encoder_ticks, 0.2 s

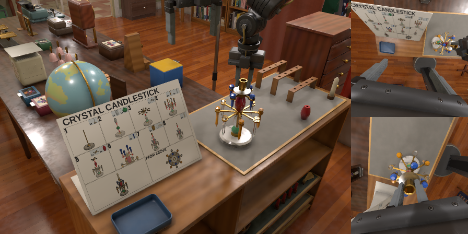R joints 110 -9 -126 80 -55 26 -109, 546 10 249, 0 0 -100, -94 -33 0, 28. L joints 138 23 -134 85 -74 45 121, 559 287 492, 0 0 -100, -34 -94 0, 110. Torso joints 838. Camera 132 850 728, 54 -63 -56, -76 -65 -1
3302,1949,615,2953,1427,2347,805,28,3622,2307,529,3014,1201,2561,3427,110,838

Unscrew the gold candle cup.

3309,1945,600,2958,1447,2353,489,22,3621,2307,529,3015,1202,2560,3428,110,838
